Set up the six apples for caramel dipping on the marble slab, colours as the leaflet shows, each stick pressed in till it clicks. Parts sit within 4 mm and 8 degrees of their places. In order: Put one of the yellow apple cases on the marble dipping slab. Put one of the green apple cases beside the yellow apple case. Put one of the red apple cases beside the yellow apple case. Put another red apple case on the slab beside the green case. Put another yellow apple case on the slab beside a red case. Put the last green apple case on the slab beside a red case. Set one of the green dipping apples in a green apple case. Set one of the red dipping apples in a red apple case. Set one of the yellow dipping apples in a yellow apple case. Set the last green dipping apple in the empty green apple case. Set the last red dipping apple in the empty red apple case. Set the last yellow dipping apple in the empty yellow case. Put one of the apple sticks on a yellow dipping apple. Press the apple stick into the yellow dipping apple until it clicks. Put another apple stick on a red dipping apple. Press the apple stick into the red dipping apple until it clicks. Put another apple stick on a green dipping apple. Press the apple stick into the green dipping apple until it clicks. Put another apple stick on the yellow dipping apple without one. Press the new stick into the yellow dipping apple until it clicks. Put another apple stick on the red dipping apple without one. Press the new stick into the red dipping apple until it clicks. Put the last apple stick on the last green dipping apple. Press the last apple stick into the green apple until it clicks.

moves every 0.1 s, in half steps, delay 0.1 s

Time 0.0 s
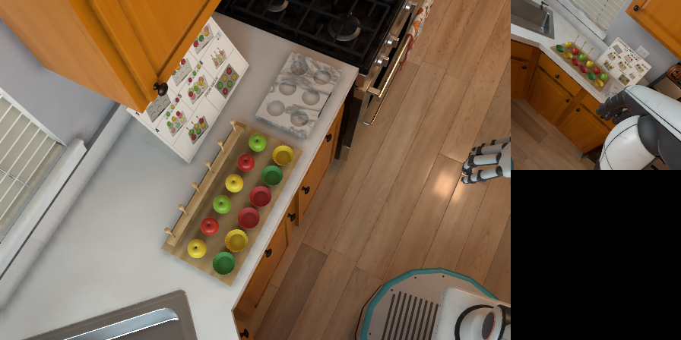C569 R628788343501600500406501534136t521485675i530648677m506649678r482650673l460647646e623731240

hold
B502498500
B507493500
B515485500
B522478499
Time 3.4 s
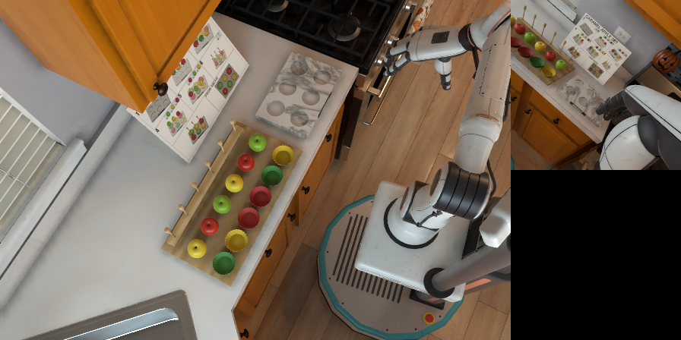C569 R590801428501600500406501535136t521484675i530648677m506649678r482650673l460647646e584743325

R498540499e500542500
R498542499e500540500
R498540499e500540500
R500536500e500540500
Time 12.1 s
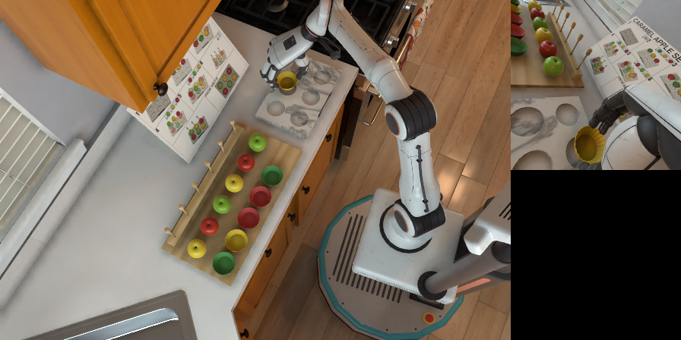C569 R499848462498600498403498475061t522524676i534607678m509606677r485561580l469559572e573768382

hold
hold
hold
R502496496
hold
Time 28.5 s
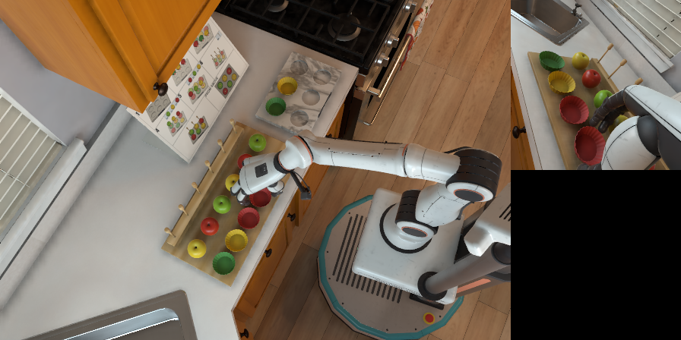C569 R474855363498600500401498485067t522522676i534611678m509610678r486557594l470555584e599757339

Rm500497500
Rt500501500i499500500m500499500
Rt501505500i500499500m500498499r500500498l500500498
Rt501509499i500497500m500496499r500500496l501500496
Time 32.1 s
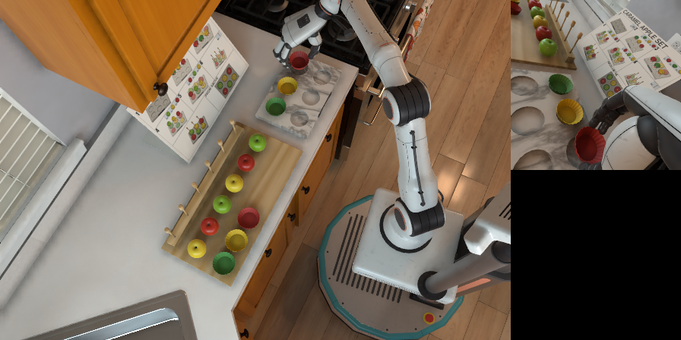C569 R510848481498600499403498475061t521524676i534607678m509607678r486561580l469560572e574777396

hold
R500498496
hold
R500498496
hold
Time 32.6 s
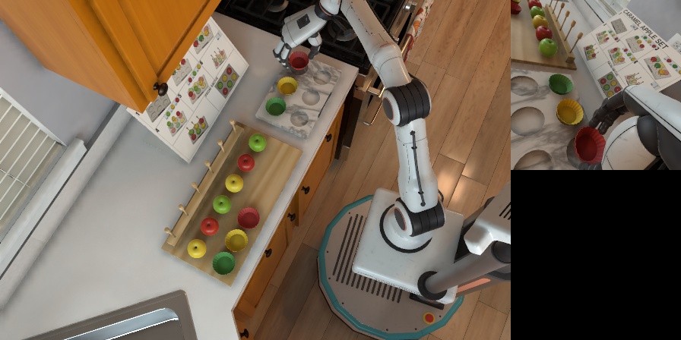C569 R510848480498600499403498475061t521524676i534607678m509607678r486561580l469560572e574777396

hold
hold
R504518497
R505536498
R505538498
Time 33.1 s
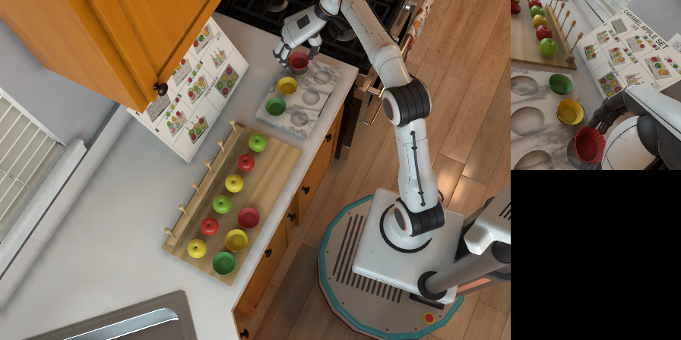C569 R510849480498600500403498475061t521524676i534607678m509607678r486561580l469560572e574776396

R504522497
R502510496
hold
hold
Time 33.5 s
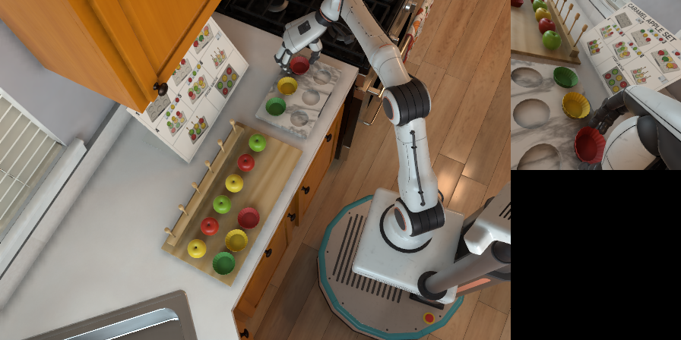C569 R510855480498600499403498475061t521524676i534607678m509607678r486561580l469560572e574777396

hold
R501500498t500504500i500498500m500498500
Rt499500500i500499500m500499500
R501500498t500499500i500501500m500501500
Rt500499500i500502500m500502500
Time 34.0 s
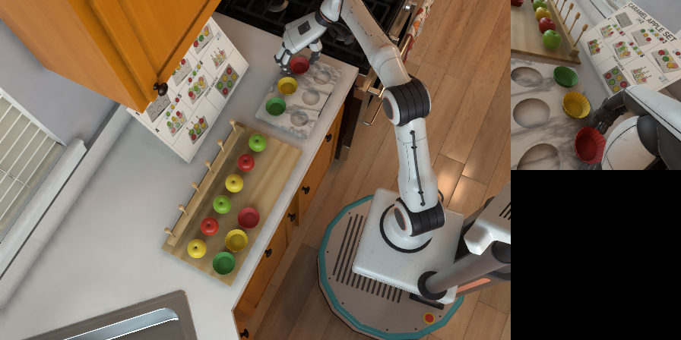C569 R510856480498600499403498475063t521523677i534608678m509607678r486561580l469560572e574777396

Rt500499500i500503500m500503500
Rt500498500i500503500m500503500
Rt500494500i500507500m500507500r500497504l501497503
R499496497r500496505l500498504
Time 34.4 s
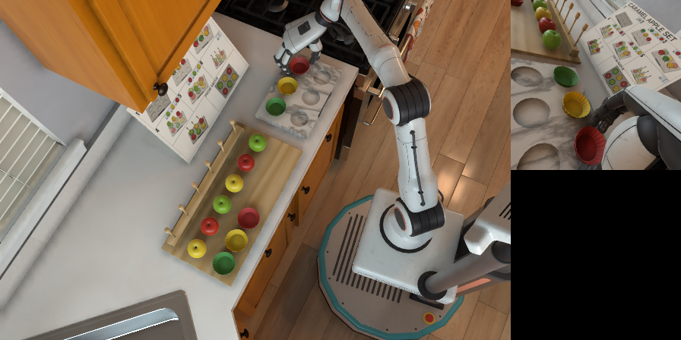C569 R510856480498600499403498475069t521521677i534611678m509611678r486561580l469560572e574777396

R499482497t500497500r500498509l501497508
R500464496i500501500r500499507l500499505
R500434491r500500503l501500503
R494418481r500500503l501500502
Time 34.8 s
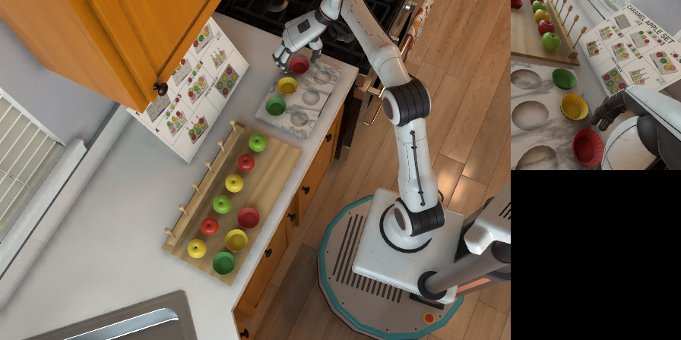C569 R510851480498600500403498475078t521517677i534616678m509616678r486557589l469556580e574776395

R484432450r500500503l501500502
R472464417500502500500l500500502
R466486398r500500502l500500502
R466494398500502500500r500500502l500500502
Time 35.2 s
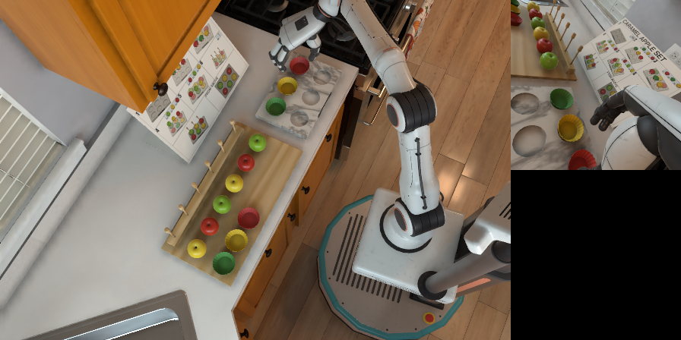C569 R506839468498600500403498476078t521517677i534616678m509616678r486557592l469556582e575767382

R465498395498502499500
R466498398l501499501
R466498398497502501500
R466496398
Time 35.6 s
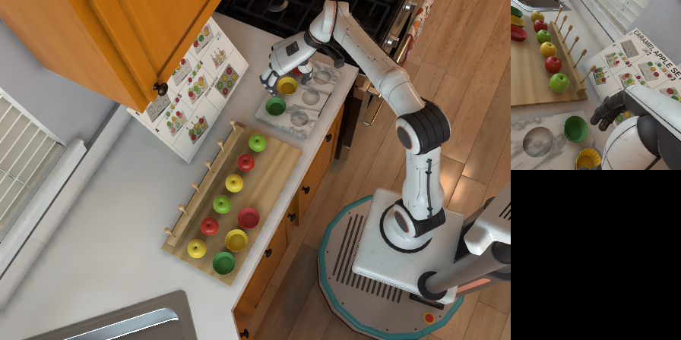C569 R498839445499600500403499477078t521517677i534616678m509616678r486557594l470556584e579760365

R467498396499502502500
R466498398
R466498398500502500500
R466498398
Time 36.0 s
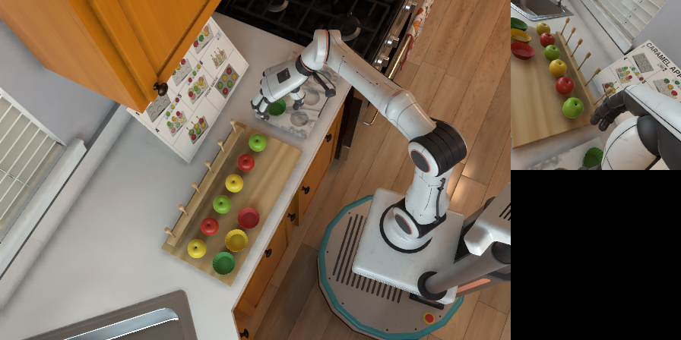C569 R492839426498600500402498479078t521517677i534616678m509616678r486557594l470555584e583758354

R466498398497502501500
R467498401
R467498401499502502500
R467498401
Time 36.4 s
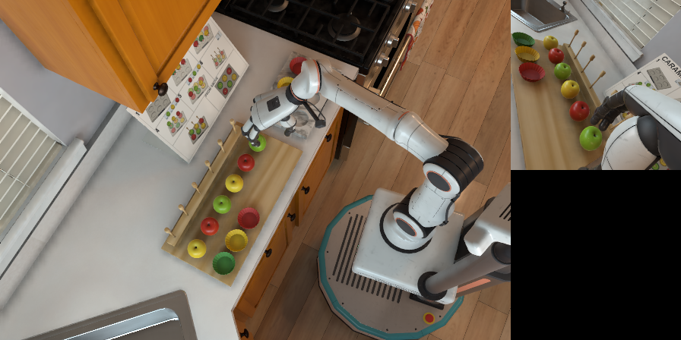C569 R484839401499600500402499481078t521517677i534616678m509616678r486557594l470555584e592757342

R466498398499502502500
R465498400
R465496400
R467498401499502502500
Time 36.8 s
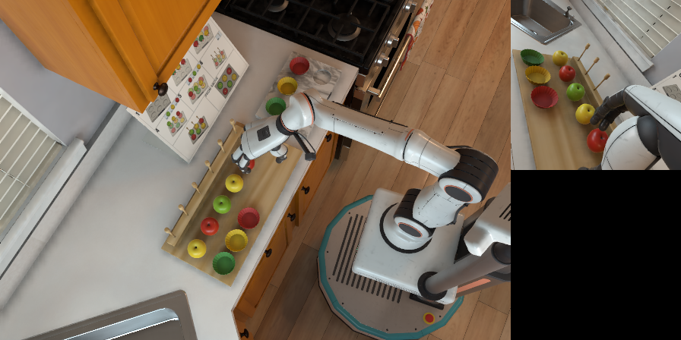C569 R477838381499600501402499482078t521517677i534616678m509616678r486557594l470555584e597757339

R467498401
R467500401496502503500
R467504405496502503500
R469510413
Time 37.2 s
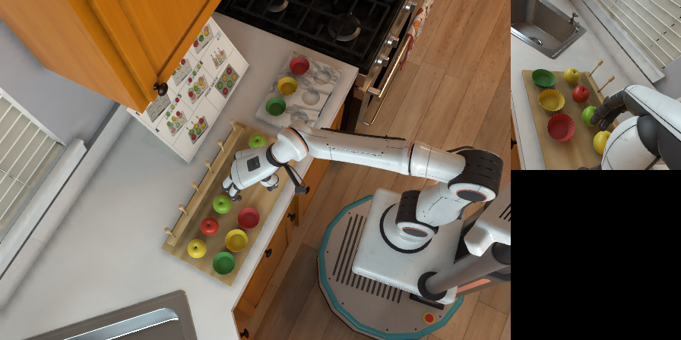C569 R470838359499600501401499484078t521517677i534616678m509616678r486557594l470555584e600757339

R481518442
R490524472
R497518494
hold
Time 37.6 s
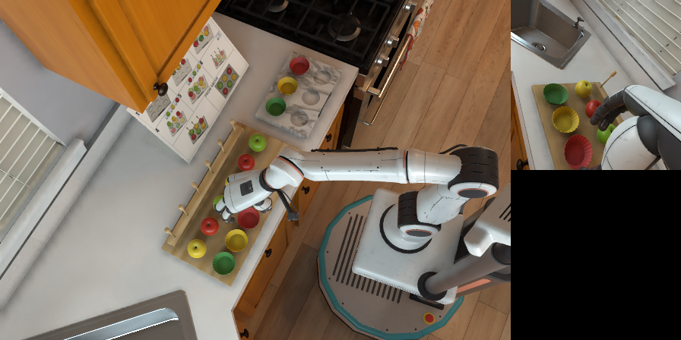C569 R465842345498600500401498484078t521517677i534616678m509616678r486557594l470555584e599757341

hold
R502498501500502500500
hold
hold
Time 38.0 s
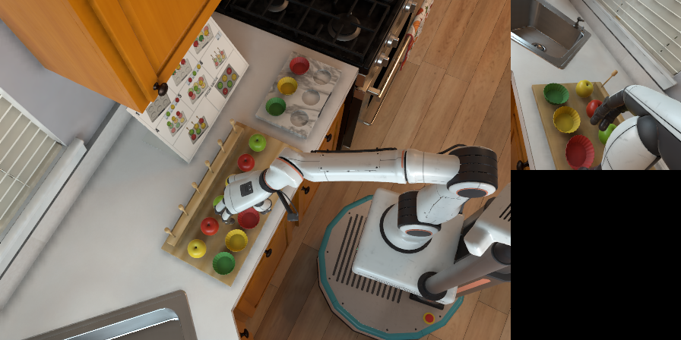C569 R465843345498600500401498485078t521517677i534616678m509616678r486557594l470555584e599757341

hold
hold
R503500504
R502500505
hold
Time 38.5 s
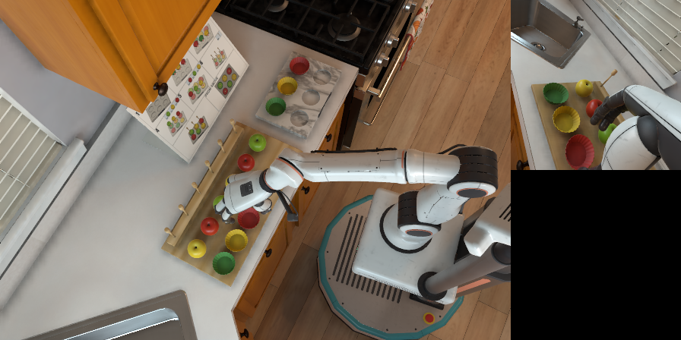C569 R465843346498600500401498485078t521517677i534616678m509616678r486557594l470555584e599757341

hold
hold
R502520501
R502542501
R500548500
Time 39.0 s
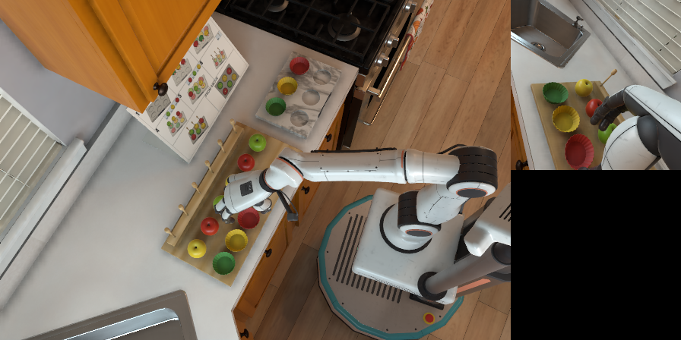C569 R465845346498600500401498485078t521517677i534616678m509616678r486557594l470555584e598757341

R500540500
R502528501
R502516501
R502504501
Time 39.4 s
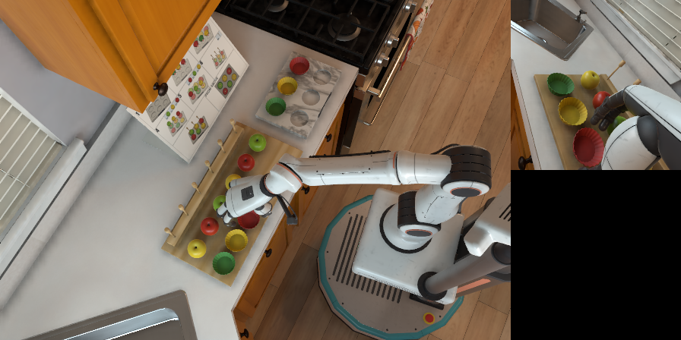C569 R465854346498600500401498485078t521517677i534616678m509616678r486557594l470555584e595757342

R502500501
hold
hold
R502500501t500505500i500495500m500495500
R500502500
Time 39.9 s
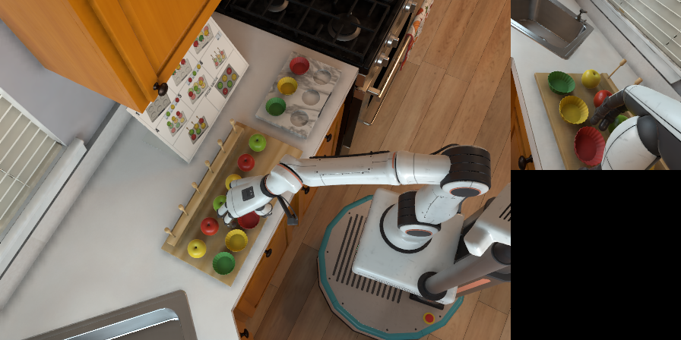C569 R465855346498600500401498485078t521517677i534616678m509616678r486557594l470555584e595757342

Rt500505500i500495500m500495500
Rt500504500i500495500m500495500
Rt500504500i500495500m500495500
Rt500504500
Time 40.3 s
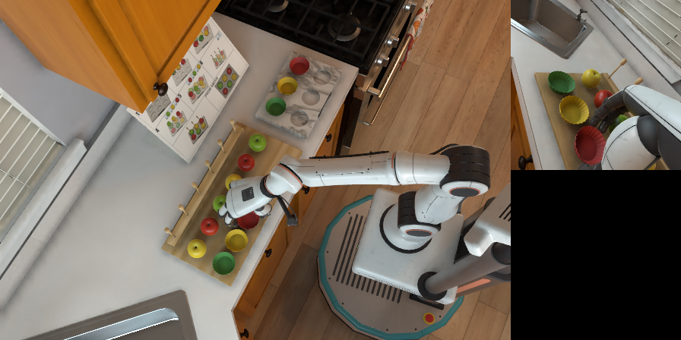C569 R465855346498600500401498485065t521523677i534609678m509609678r486557594l470555584e595757342

Rt501502500i500499500m500499500r500500499
Rt501506499i499498499m500498499r500500497l500501498
Rt501510499i499496499m500496499r500500496l501500496
R502496501r500500496l501501496
R502484501t500510499i500494500m500495499r500500496l501501496
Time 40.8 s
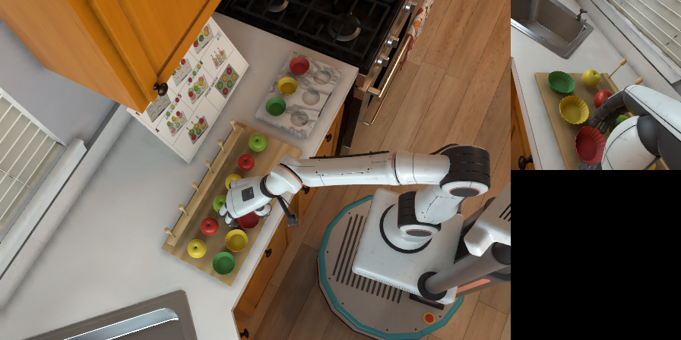C569 R465855346498600500401498485062t522524677i534608678m509608678r486557591l470556582e595757342

R503466504m500494499r500500496l501501496
R509442514r500501496
R518428530500498500500r500501496l500501497
R531444557t500508499m499496499r499501496l500501497
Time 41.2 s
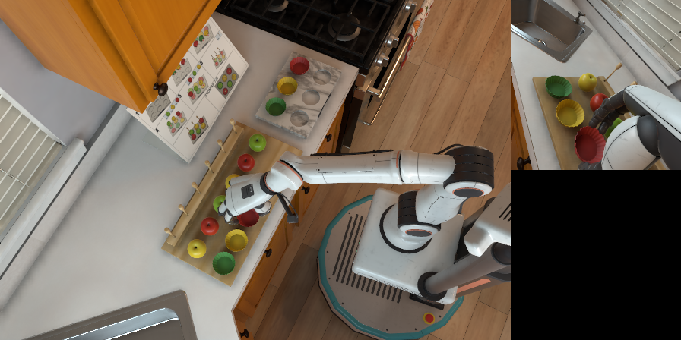C569 R466846348498600500401498485061t521525677i534607678m509607678r486557586l471557577e600757341

R543474580500496500500t500507499i499496499r499501496l500501497
R547494594t500506499m500497499l500501498
R549500594499496497500i500497499r500502498
R550502597t500508499r500502499
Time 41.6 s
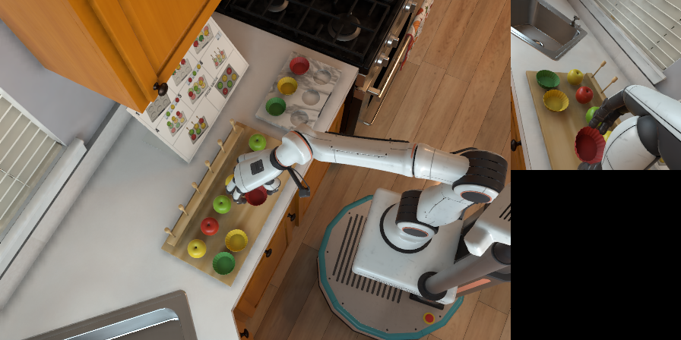C569 R474841365497600500402497482062t521524676i533607678m509607678r486558581l469559574e602757337

R550502597501498498500t500510499i500496500m500496499r500502499
R550502597501496498500t500511499i499495500r499502499l500500499
R550502597
R549502594502498496500t501510499r500501499
